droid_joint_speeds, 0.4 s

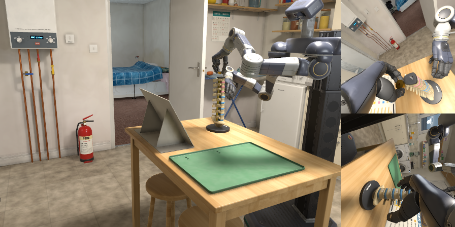R joints 91 43 -63 97 104 -106 -121, 375 -297 926, 55 38 -75, -43 89 14, 78, tips 15 0 125, 21 93 126, 4 94 125, -12 94 122, -28 95 107. L joints -7 93 -62 78 68 -87 28, 446 -171 1112, -1 1 -100, -62 79 1, 19, tips 15 -30 125, 24 -62 125, 7 -64 126, -10 -43 56, -22 -42 51. Torso joints 548. Base. Camera 822 1497 1275, -5 -97 -25, -100 5 1

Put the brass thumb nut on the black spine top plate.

[-0.11, -0.18, 0.01, -0.16, 0.19, -0.13, -0.91, 0.19, 0.000, 0.000, 0.000, 0.000, 0.000, 0.000, 0.000, 0.000, 0.000, 0.000, 0.000, 0.000, 0.000, 0.000, 0.000, -0.16, 0.06, -0.03, -0.13, -0.06, -0.01, 0.09, 0.96, 0.000, 0.000, 0.000, 0.000, 0.000, 0.000, 0.000, 0.000, 0.000, 0.000, 0.000, 0.000, 0.000, 0.000, 0.000, 0.003, 0.000, 0.000, 0.000]
